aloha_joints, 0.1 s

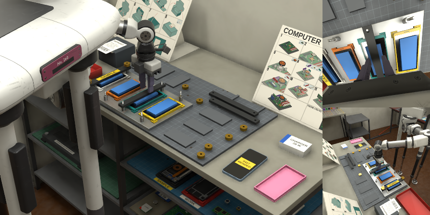R joints -58 103 99 117 83 77 -41, 675 8 923, 1 1 -100, -29 -96 -1, 31. Torso joints 671. Base. Camera -774 -891 1929, 73 42 -54, 49 -87 -2
[-1.016, 1.794, 1.725, 2.050, 1.452, 1.342, -0.707, 0.28, 0.671, 0.000, 0.000, 0.000]

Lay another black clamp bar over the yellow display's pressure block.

[-0.964, 1.811, 1.692, 2.029, 1.427, 1.368, -0.645, 0.26, 0.671, 0.000, 0.000, 0.000]
